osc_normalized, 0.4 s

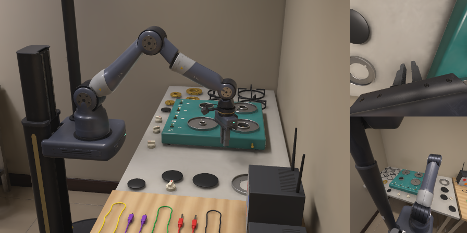R 623 -37 921, 0 0 -100, -48 88 0, 16. Base. Camera 650 -1538 1650, -14 91 -38, 99 15 0

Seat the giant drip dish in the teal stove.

[0.278, -0.515, -0.162, -0.007, 0.009, 0.032, 0.70, 0.000, 0.000, 0.000]
